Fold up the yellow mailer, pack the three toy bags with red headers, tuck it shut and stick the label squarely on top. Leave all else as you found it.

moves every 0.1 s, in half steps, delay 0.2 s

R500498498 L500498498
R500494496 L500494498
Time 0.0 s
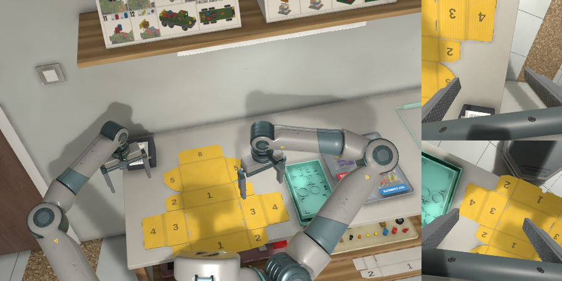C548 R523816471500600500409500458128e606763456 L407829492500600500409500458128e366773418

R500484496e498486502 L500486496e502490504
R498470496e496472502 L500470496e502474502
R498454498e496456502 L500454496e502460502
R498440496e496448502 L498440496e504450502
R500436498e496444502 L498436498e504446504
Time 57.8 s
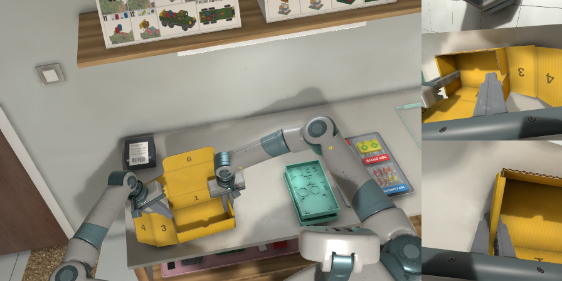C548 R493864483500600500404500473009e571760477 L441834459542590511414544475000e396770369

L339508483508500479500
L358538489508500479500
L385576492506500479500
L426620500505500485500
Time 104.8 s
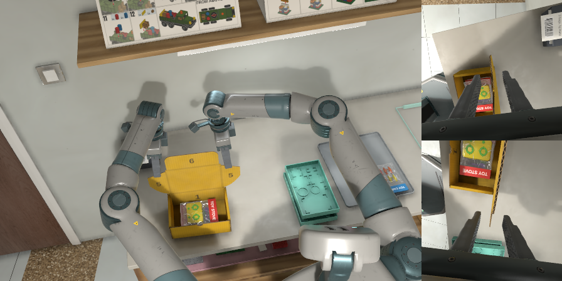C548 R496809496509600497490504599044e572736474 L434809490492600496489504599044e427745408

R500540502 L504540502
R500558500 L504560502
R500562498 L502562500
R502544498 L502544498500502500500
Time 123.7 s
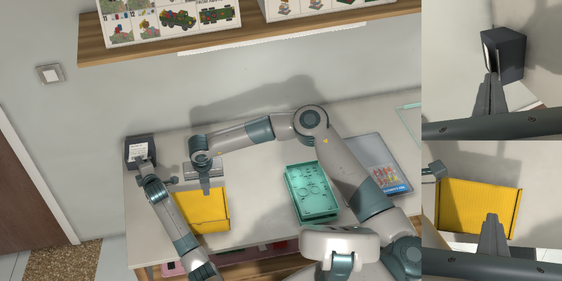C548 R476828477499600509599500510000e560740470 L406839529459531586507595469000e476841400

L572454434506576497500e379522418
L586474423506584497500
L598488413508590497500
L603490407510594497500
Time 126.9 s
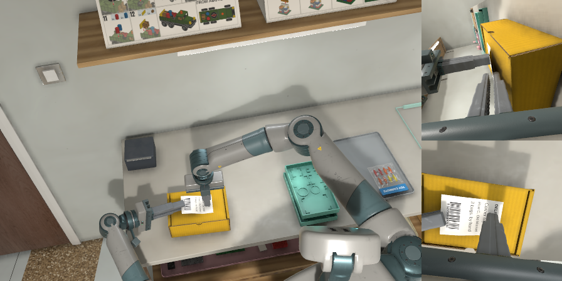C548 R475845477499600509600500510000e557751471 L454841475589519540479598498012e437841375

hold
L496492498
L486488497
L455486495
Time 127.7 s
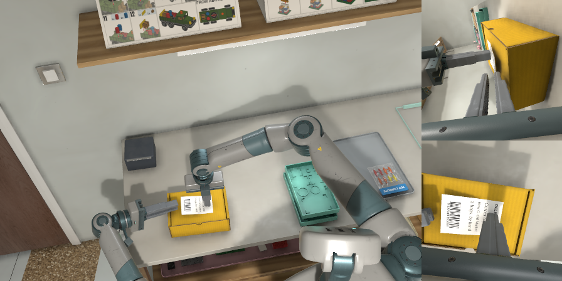C548 R475845477499600508600500510000e557752471 L446840474590519540480598498012e434838376

R439480492 L404438468e432424499
R447508491 L411428457e428426481
R467528493 L421428454e436436481
R490528499 L446446465e456454486
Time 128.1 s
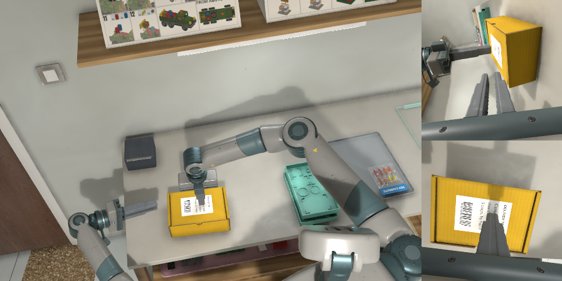C548 R469843477499600508600500510000e553751468 L429832470590519540480598498012e424827378

R500514500 L474468481
R498490500
R488474499 L500494498500500500540
R461472496 L502498500500500500540
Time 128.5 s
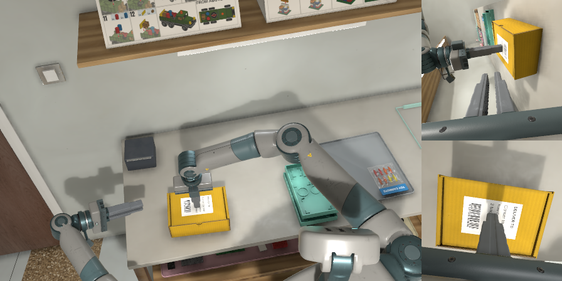C548 R466845476499600508600500510000e548754466 L420824465590520540479598498012e416819374

R439480492 L504496498500500500540
R447508490 L504496498500500500515
R467528493
R490530499 L504498500
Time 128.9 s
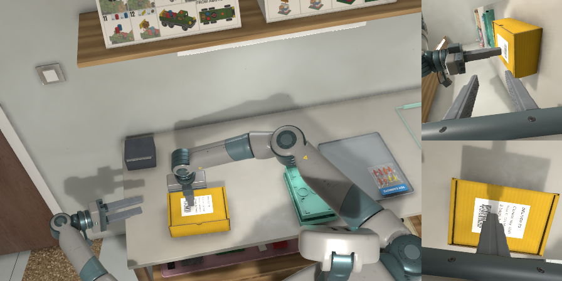C548 R459842476499600508600500510000e544754463 L420824465590520540480598498060e415819374

hold
hold
hold
hold
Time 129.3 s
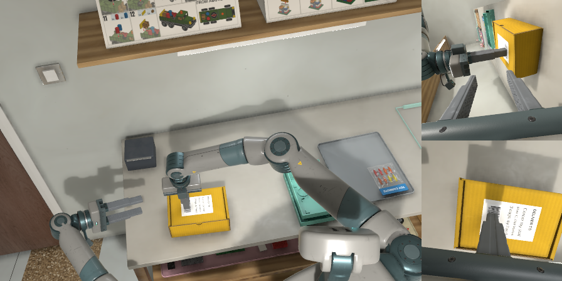C548 R456845475499600508600500510000e539757460 L420824465590520540480598498060e415819374

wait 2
R508462499
R518420500502500500540
R552398501502500500540e553418525
R592406496502500500540
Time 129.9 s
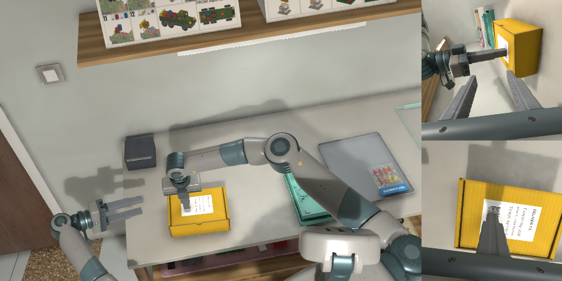C548 R456845475499600508600500510000e539757460 L420824465590519540480598498060e415819374

R628434495500500500523
R644456497
R653468498
R652474496
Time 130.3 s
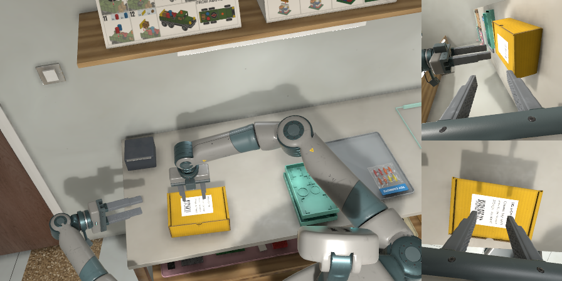C548 R467831475499600510600500510060e551743466 L420824465590519540480598498060e415819374

R654476496
R646476495
R608482497
R562490496
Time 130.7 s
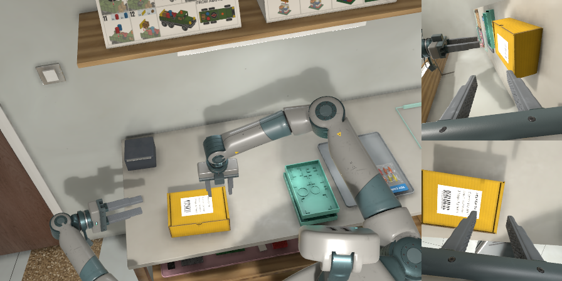C548 R488827476499600510600500510060e574735474 L420824465590519540480598498060e415819374

hold
hold
L502498498
R504498500
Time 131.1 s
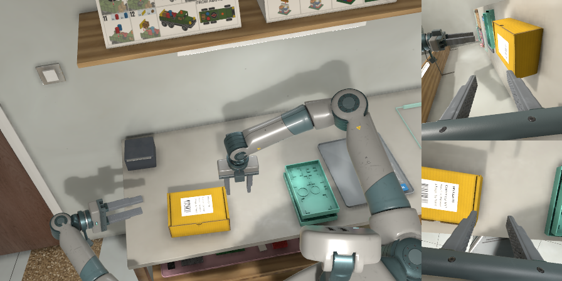C548 R504824475499600509600500510060e586733476 L420824465590520540480598498060e415819374

hold
hold
R506498501
hold
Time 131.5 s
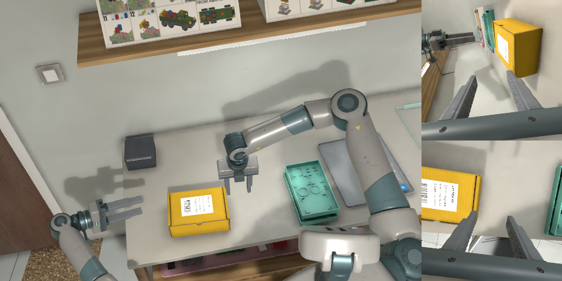C548 R504824475499600509600500510060e586733476 L420824465590519540480598498060e415819374

hold
hold
hold
hold
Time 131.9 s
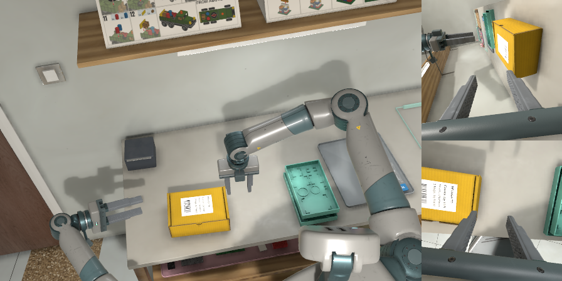C548 R504824476499600509600500510060e587733476 L420824465590519540480598498060e415819374

hold
hold
hold
hold
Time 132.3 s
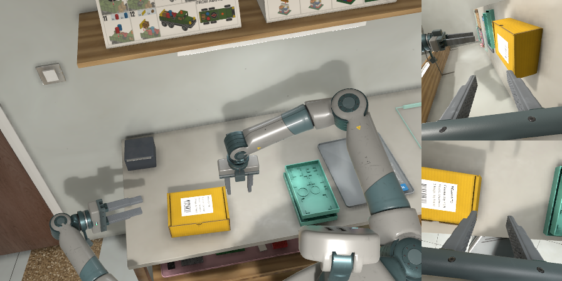C548 R504824476499600509600500510060e587733476 L420824465590519540480598498060e415819374

hold
hold
hold
hold
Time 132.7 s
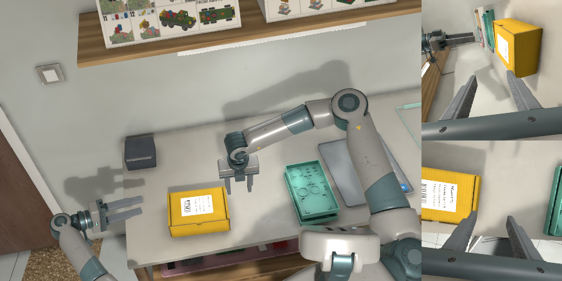C548 R504824476499600509600500510060e587733476 L420824465590519540480598498060e415819374

done
